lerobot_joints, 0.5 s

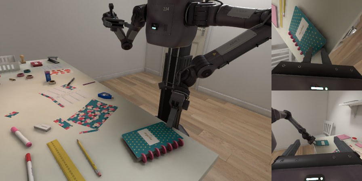R joints -12 38 30 144 -64 28 -119, 346 -101 362, 26 96 -7, 97 -25 6, 110. L joints 81 83 -125 121 -11 -47 -152, 444 362 26, 61 19 -76, -71 -29 -64, 27. Torso joints 674. Camera 897 636 403, -62 -66 -42, -74 67 5
{"right_j1.pos": -12.2, "right_j2.pos": 38.4, "right_j3.pos": 30.5, "right_j4.pos": 143.9, "right_j5.pos": -64.3, "right_j6.pos": 28.3, "right_j7.pos": -119.3, "right_grip.pos": 100, "left_j1.pos": 81.1, "left_j2.pos": 83.0, "left_j3.pos": -125.5, "left_j4.pos": 121.4, "left_j5.pos": -11.2, "left_j6.pos": -47.3, "left_j7.pos": -151.8, "left_grip.pos": 25, "t1.pos": 674.4}

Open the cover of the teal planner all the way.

{"right_j1.pos": -12.2, "right_j2.pos": 38.4, "right_j3.pos": 30.5, "right_j4.pos": 143.9, "right_j5.pos": -64.3, "right_j6.pos": 28.3, "right_j7.pos": -119.3, "right_grip.pos": 100, "left_j1.pos": 84.3, "left_j2.pos": 88.5, "left_j3.pos": -121.0, "left_j4.pos": 124.4, "left_j5.pos": -19.1, "left_j6.pos": -42.8, "left_j7.pos": -145.9, "left_grip.pos": 25, "t1.pos": 674.4}
